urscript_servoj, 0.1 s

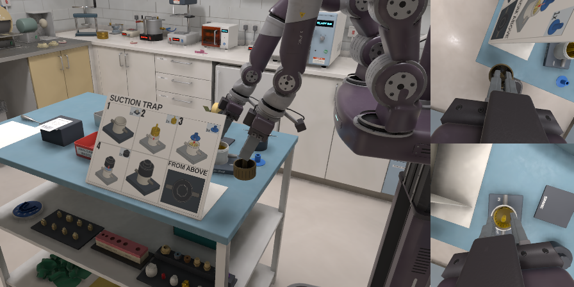R joints -17 27 48 82 1 -1 -1, 508 -50 133, 40 12 -91, 29 -96 0, 35. L joints 3 12 31 131 -2 -17 1, 375 201 196, 38 1 -92, 3 -100 0, 11. Torso joints 858. Base. Camera 253 1008 613, 22 -87 -43, -97 -26 3
servoj([-0.3001, 0.4704, 0.8291, 1.4288, 0.0108, -0.0151, -0.0101]) # right
rq_move(161) # right
servoj([0.0437, 0.2072, 0.5399, 2.2944, -0.0274, -0.2928, 0.0164]) # left
rq_move(226) # left
set_torso([0.858])
set_base([0.000, 0.000, 0.0000])

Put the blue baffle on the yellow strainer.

servoj([-0.2883, 0.3544, 0.8256, 1.5884, 0.0133, -0.0419, -0.0113]) # right
rq_move(139) # right
servoj([0.0430, 0.1916, 0.5686, 2.2781, -0.0262, -0.2904, 0.0160]) # left
rq_move(254) # left
set_torso([0.859])
set_base([0.000, 0.000, 0.0001])
